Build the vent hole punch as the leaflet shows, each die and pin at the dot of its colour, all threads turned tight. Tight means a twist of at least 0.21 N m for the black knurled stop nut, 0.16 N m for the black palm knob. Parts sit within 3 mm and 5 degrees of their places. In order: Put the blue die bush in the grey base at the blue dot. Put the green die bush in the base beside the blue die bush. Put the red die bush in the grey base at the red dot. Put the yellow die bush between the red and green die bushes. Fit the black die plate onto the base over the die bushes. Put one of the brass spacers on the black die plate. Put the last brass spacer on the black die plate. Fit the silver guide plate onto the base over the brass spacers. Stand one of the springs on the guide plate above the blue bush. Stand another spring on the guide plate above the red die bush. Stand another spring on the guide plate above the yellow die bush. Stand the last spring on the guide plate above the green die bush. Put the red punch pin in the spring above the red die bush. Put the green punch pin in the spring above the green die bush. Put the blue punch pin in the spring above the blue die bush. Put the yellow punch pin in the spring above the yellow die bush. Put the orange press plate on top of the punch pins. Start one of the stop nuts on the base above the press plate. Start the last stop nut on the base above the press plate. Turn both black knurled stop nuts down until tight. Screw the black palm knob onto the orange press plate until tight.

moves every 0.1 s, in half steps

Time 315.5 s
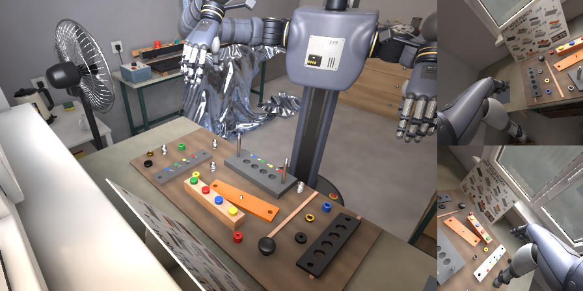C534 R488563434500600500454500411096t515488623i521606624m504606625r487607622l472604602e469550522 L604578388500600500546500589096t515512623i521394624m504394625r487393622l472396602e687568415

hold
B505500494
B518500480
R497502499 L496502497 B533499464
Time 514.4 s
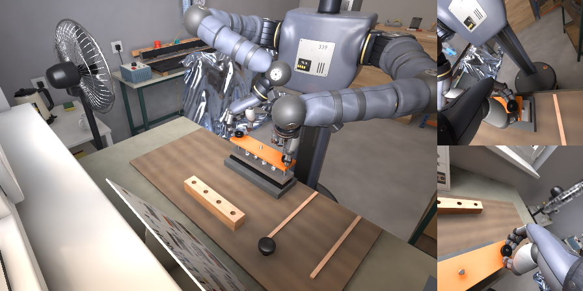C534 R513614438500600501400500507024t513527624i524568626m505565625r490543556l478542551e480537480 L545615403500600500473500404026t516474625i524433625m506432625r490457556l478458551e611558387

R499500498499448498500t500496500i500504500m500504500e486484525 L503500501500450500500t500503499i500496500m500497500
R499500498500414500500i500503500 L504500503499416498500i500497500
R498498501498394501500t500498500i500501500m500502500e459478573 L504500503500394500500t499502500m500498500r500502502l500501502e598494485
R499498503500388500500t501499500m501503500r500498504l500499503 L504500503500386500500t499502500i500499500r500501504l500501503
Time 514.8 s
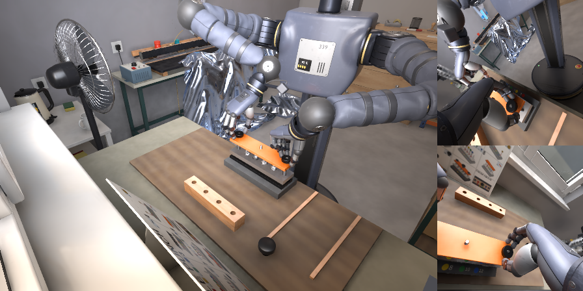C534 R513615438500600500415500447031t513524624i524571626m505568625r490543556l478541551e474533490 L546615404500600500535500406032t516477624i524430625m506430625r490458557l478458552e625557384

R499498503500392500500r500499503e450492603 L501498502500392500500m500499500r501503505l501502505e592478495
R498500501499400498500t501499501r500498507l501498506 L499498503500400500500i500499500r500501506l501501503
R497500499499410498500r500500504l501499504e467502592 L498500501498410501500r500500504l501502504e556452507
R497498499497422499500r500500504 L499500503501422502500r500500504
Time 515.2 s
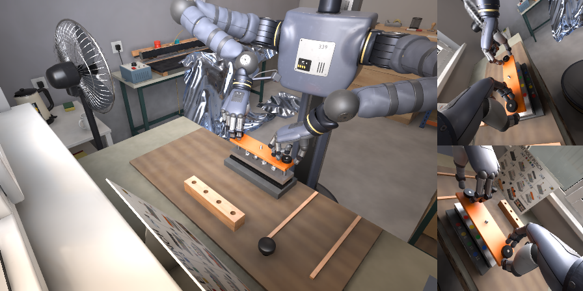C534 R513614438500600501471501404033t514523624i524571626m506570625r490541562l479539557e466533510 L545615404501600499587499451033t516478624i524429625m507429625r490459563l479461557e641551385

R497498499497432499500m501501500r500500502l500500502 L499498503501432502500r500500502l501501503e518446509
R499500498500438500500r500500502 L501500502500438500500r500500502l500500502
R499500498500444500500l500500502e504478521 L498500501500444500500
R499500498500452500500r500500502e511466508 L498500501500450500500r500500501e503496501
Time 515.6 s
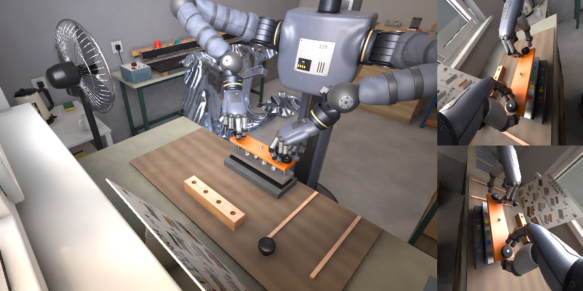C534 R513614438500600500514500401033t514523625i524571626m507571625r490541564l478539559e464531518 L545615404501600500600499493034t516478624i524429625m507429625r490460565l478461559e643541386

R500500500500458500500r500499501e517456498 L500498500500456500500
R500500500500460500500r500499501 L502500499500458500500
R499498498500460500500e513472491 L497500499500460500500
R499500498500460500500e494512501 L498500501500458500500
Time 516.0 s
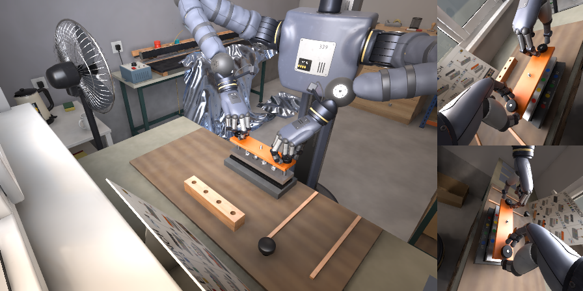C534 R513614438499600500542501409033t514523625i524571626m507571625r490540566l478539559e468523517 L545615404501600500597499523034t516478624i524429625m507429625r490460566l478461559e643542386

R499500498500454500500e472562515 L498500501500454500500
R500502500500446500500e463596519 L497500499500448500500
R500500500499442498500e470600511 L496500500500444500500
R500500500499440498500e481586499 L498500501500440500500
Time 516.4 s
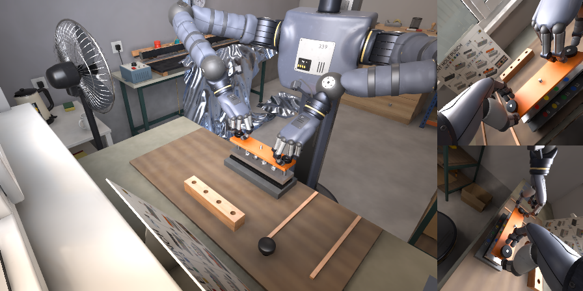C534 R513614437500600500573500432033t514523625i524571626m507571625r490540566l478539559e462539520 L545615404500600500581500558034t516478624i524429625m507429625r490460566l478461559e637544385

R500500500500424500500e492576475 L500500500500424500500
R502500499500402500500 L499500498500404500500
R502500499500390500500 L497500499500390500500
R502502499500386500500e527520405 L497502499499386498500e391516516
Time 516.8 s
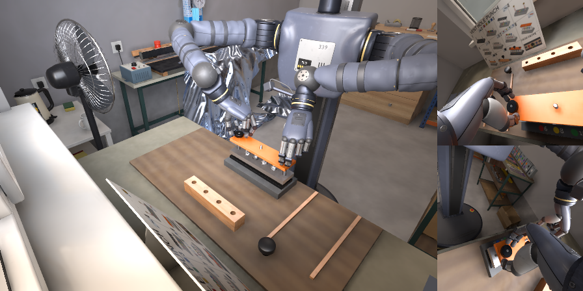C534 R513614437500600500600500496033t514523625i524571626m507571625r490540566l478539559e462552510 L545615404499600500524500597034t516478624i524429625m507429625r490460566l478461559e620545386

R502500499500386500500 L500502500501386497500e395494528
R504498498500388500500t501503500i500497500m500498500 L500500500501388497500t499499500i500501500m500502500e401456540
R503500501500410500500t501506500i500494500m500496500 L502498499499410498500t499496500i500504500m500505500e425448539
R501502502501440502500m500496500 L500498500499440498500e454462528
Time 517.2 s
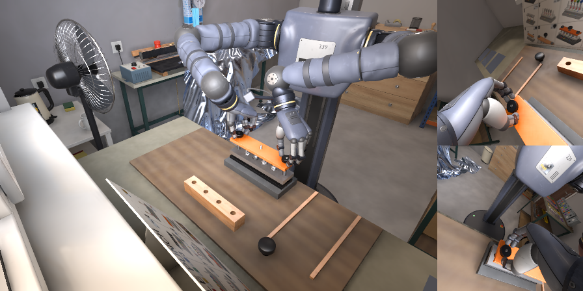C534 R513614437501600500578499563027t515526625i524568626m507569625r490540566l478539559e469554492 L545615404500600500454500589029t515476624i524431625m506432625r490460566l478461559e601540393

R500500500499472503500t500505500i500495500m500496500 L500500500500472500500i500504500m500505500
R500500500499494503500t500500499i500499500m500496501 L500500500500494500500t500497500i500504500m499500500
R500500500501512502500t500508498i499494498m499497499 L500500500500512500500
R498500501501526502500t501519494i498489496m499494497r500500497l501500498 L498500501500528500500t500499500i499500500m500503499
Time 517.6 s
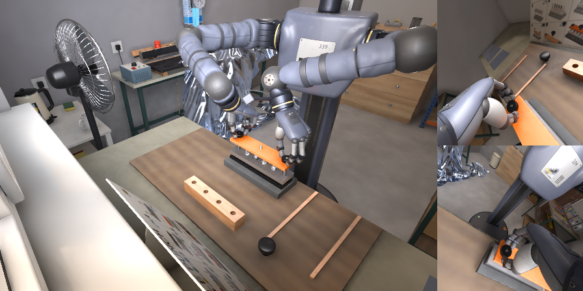C534 R513614437500600501577500564023t515527624i524567626m506565625r490540566l478539559e471553490 L544615404500600500453500588025t515474624i524435625m506432625r490460566l478461559e599538394

R498500501500558500500t502525492i498486496m499491496 L501500502500558500500t501487496i499505498m500509497r500500498l501500499e530478493
R498500501498592501500t503522493i498487497m500493497r500500497l501501497 L501500502500590500500t502476492i498511496m500514495r500500497l501500497e560484480
R498498501498610501500t504518495i499489497m500494498r500500497 L502498504500610500500t502472490i498514496m500514495
R498500501500612500500t504515496i498490497m500496498l501500498e467486596 L502498504501614502500t501472490m500514494r500500497
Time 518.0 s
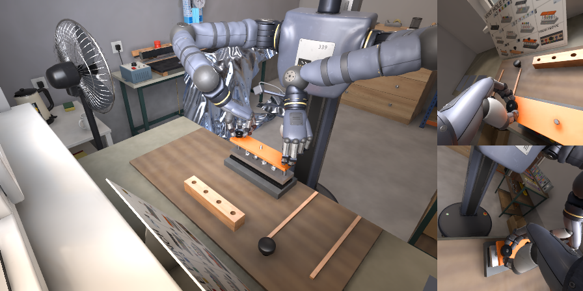C534 R513615437499600500600501503021t513529624i524566626m506564624r490540562l479540556e464553503 L544615404500600500518500598021t516471624i523436625m506434625r490460563l479461557e610535391

R498500501500614500500t505516495i498489497r500500497l500500498 L503498501501614502500t501474490r500500497l501499497
R499500503498612501500t505517495r500500497l500500498e484456583 L504498503500612500500t501476491i499511496e609498484
R501500502497596499500t504516495i498490497m500496499l500500498e496444558 L503498501500596500500t500478493i499510497m499512496r500500497
R501500502499576498500r500501497l500501498 L503498501501574502500t499481494i499509497m499511496r500499497l500500498
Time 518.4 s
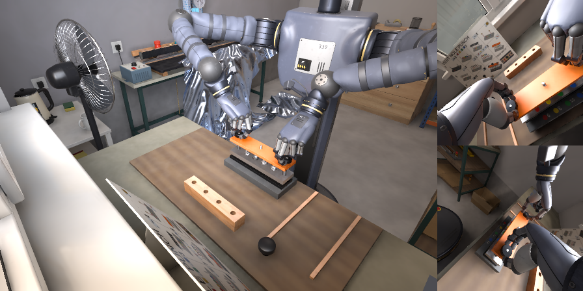C534 R512615438500600500575500434021t514529624i524566625m506564624r490540559l479540553e461545519 L545615404501600500580500560021t516471624i524436625m506434625r490460560l479460554e630534387

R501500502500564500500t505517495i498489497l500501498 L502498499501562502500t499484495i498508498m499511496l500500498
R501500502500558500500l500501498 L502500499502558499500t499486495i498506498m500510496r500499498e536488504
R503500501500554500500t505514496i499491498m500497499r500501499e505476504 L502500499502556499500t499487496r499499498l500499498
R503500501502552499500t505516496i498490498l500501499e497508506 L502500499500552500500i499506498
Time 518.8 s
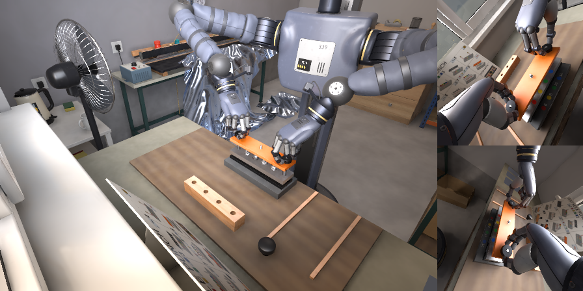C534 R512615438500600500542500409021t514529624i524566625m506564624r490542557l478541551e462537522 L545615404501600500598499521022t516472624i523436625m506434625r490459557l479460552e638533388

R503500501500552500500t505516495i498490497m500496498r499501499e493530504 L503500501500550500500t499485495i499507498
R503500501500552500500r499501499 L504498498500550500500t499482494i499508498m500511496r500499499l500499499
R503500501500554500500m500496499 L502498499500550500500t500481494e514524493
R503500501500554500500 L502498499500552500500t500480494i499509498m500512496r500498499e522566482
